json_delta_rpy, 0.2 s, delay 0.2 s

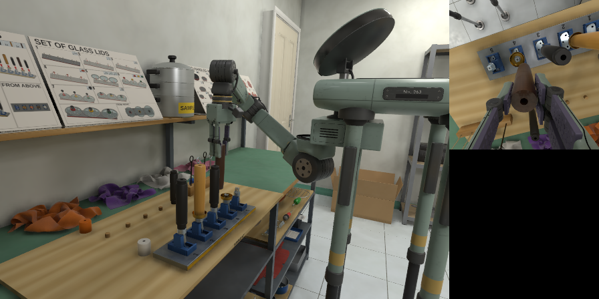R 474 240 254, 1 0 -100, 30 95 0, 30. Base. Camera 51 986 427, 47 -86 -19, -87 -48 3

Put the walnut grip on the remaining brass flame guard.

{"arm": {"position": {"x": -1.3, "y": -1.0, "z": -3.9}, "grip": 0.00}}
